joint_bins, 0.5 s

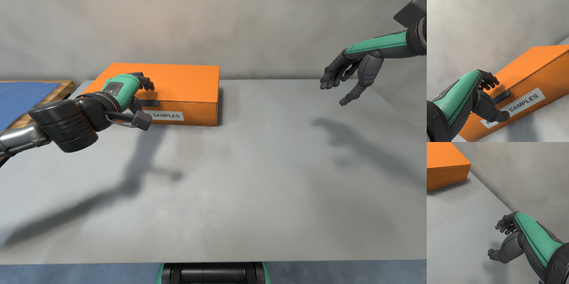R joints 91 82 -54 122 81 -78 31, 504 -299 162, -1 0 -100, 99 14 -1, 52, tips 14 14 124, 21 80 125, 4 80 125, -13 81 121, -28 83 109. L joints 82 78 -75 141 13 -60 80, 539 190 106, 56 -5 -83, -83 6 -56, 71, tips 15 -4 125, 21 -90 126, 4 -90 125, -13 -90 122, -27 -92 108. Torso joints 142. Base. Head 0 38. Camera 198 0 368, 60 0 -80, 0 -100 0

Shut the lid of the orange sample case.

128 128 128 128 128 128 128 137 128 128 128 128 128 128 128 128 128 128 128 128 128 128 128 148 121 142 120 199 110 93 211 128 132 128 128 124 128 128 124 128 128 124 128 128 124 127 128 128 128 128 128 128
